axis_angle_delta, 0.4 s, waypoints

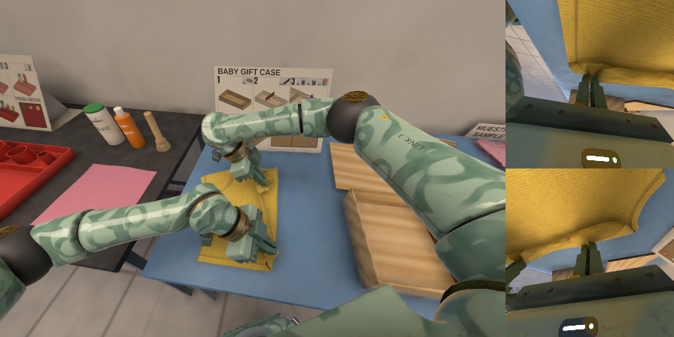R 490 -159 59, -24 -50 -83, 90 -44 0, 4. L 300 -112 40, -28 -57 -77, 89 -45 1, 5. Base. Head -18 48. Camera 173 -24 495, 64 -21 -74, -31 -95 0

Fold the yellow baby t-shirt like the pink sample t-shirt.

right position: -3.1 -6.8 2.1; rotation: 0.91 -0.41 -0.03 12.7; gripper: 0.0
left position: -1.3 -2.8 0.6; rotation: 0.90 -0.44 0.00 15.1; gripper: 0.7
base: 0.0 0.0 0.0
